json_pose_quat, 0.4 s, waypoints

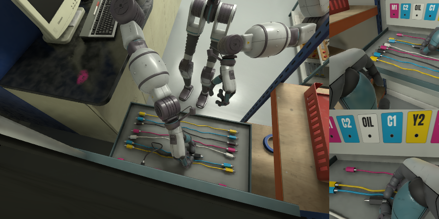R 779 259 801, -11 56 -82, 98 19 0, 4, tips 24 40 133, 27 75 134, 8 54 93. L 493 239 842, 38 -25 -89, -57 -82 -1, 17, tips 24 -32 133, 25 -84 135, 9 -55 93. Base. Camera 947 270 1539, -38 -28 -88, -48 88 -7
{"right": {"position": [0.779, 0.259, 0.801], "rotation": [0.232, -0.609, -0.734, -0.191], "gripper": 0.004, "thumb": [0.024, 0.040, 0.133], "index": [0.027, 0.075, 0.134], "middle": [0.008, 0.054, 0.093]}, "left": {"position": [0.493, 0.239, 0.842], "rotation": [0.067, 0.927, -0.291, 0.225], "gripper": 0.017, "thumb": [0.024, -0.032, 0.133], "index": [0.025, -0.084, 0.135], "middle": [0.009, -0.055, 0.093]}, "base": [0.000, 0.000, 0.000]}

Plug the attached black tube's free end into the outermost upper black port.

{"right": {"position": [0.775, 0.258, 0.802], "rotation": [0.233, -0.610, -0.734, -0.187], "gripper": 0.005, "index": [0.026, 0.077, 0.137], "middle": [0.008, 0.055, 0.093]}, "left": {"position": [0.494, 0.239, 0.843]}, "base": [-0.001, 0.000, 0.000]}
